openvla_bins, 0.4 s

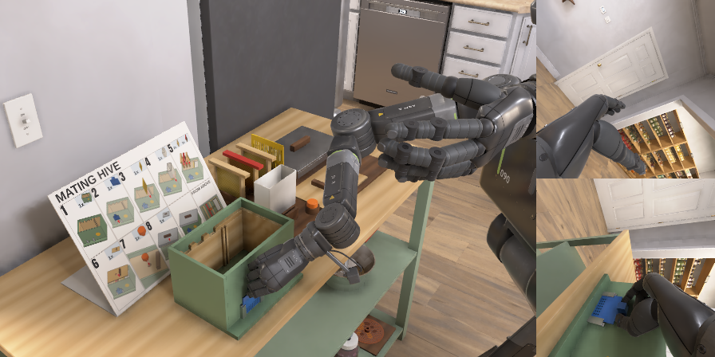R -24 229 1152, -56 41 72, -59 41 -70, 11, tips 15 28 124, 15 66 125, 7 44 70, -10 40 62, -21 39 56. L 129 -76 536, -97 -24 9, 23 -65 73, 96, tips 15 12 123, 21 -106 124, 4 -106 125, -13 -107 122, -28 -104 102. Camera 889, 0 -85 -53

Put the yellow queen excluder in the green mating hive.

159 87 109 126 130 127 33 128 128 128 128 128 128 128 127 131 128 128 130 128 128 129 128 128 128 128 128 128 255 128 128 128 128 128 128 128 128 128 128 128 128 128 128 128
